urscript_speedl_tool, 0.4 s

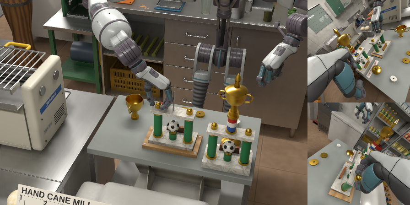R 22 1075 1490, 0 100 -1, 94 0 -35, 27, tips 21 35 153, 34 82 155, 9 81 155. L 461 990 1509, 1 100 1, 72 -1 69, 29, tips 24 -24 133, 24 -92 135, 9 -54 93. Base. Camera 1273, 0 58 81, 100 0 0

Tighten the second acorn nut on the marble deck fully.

speedl(in_tool([0.000, 0.000, 0.000, 0.00, 0.00, 0.00]), a=5) # right
rq_move(198) # right
set_thumb([0.000, 0.000, 0.000]) # right
set_index([0.000, 0.000, 0.000]) # right
set_middle([0.000, 0.000, 0.000]) # right
speedl(in_tool([0.000, 0.000, 0.000, 0.00, 0.00, 0.00]), a=5) # left
rq_move(191) # left
set_thumb([0.000, 0.000, 0.000]) # left
set_index([0.000, 0.000, 0.000]) # left
set_middle([0.000, 0.000, 0.000]) # left
set_base([0.000, 0.000, 0.000])
